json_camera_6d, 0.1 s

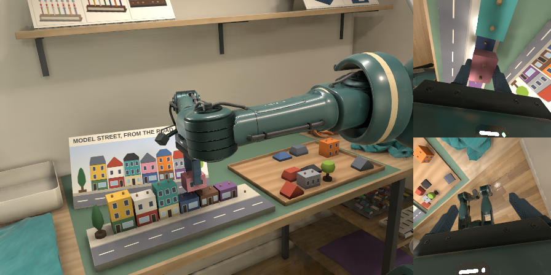R 734 -204 1023, -5 95 31, 100 3 6, 110. L -37 108 934, 7 95 32, -42 -26 87, 43. Base. Camera 1290, -7 -94 -32
{"right": {"position": [0.734, -0.204, 1.023], "rotation": [-0.045, -0.313, 0.949, 0.998, 0.032, 0.058], "gripper": 0.110}, "left": {"position": [-0.037, 0.108, 0.934], "rotation": [-0.905, 0.195, -0.377, -0.419, -0.262, 0.869], "gripper": 0.043}, "base": [0.000, 0.000, 0.000]}

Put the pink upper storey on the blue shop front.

{"right": {"position": [0.734, -0.204, 1.023], "rotation": [-0.045, -0.313, 0.949, 0.998, 0.032, 0.058], "gripper": 0.110}, "left": {"position": [-0.039, 0.112, 0.934], "rotation": [-0.905, 0.192, -0.379, -0.420, -0.264, 0.868], "gripper": 0.033}, "base": [0.000, 0.000, 0.000]}
